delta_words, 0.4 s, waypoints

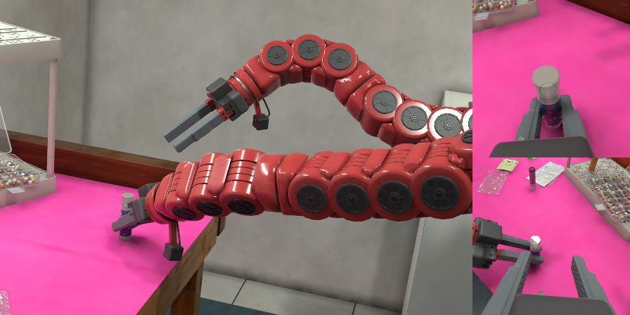R -64 424 1352, -73 61 -30, -38 0 92, 46. L -138 571 1292, -49 57 66, 80 0 59, 20. Camera 599, 3 31 95, 99 -11 0

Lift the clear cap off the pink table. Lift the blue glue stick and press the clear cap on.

R up 1 away 2 tipaway 0 L down 2 tipaway 0 open 36
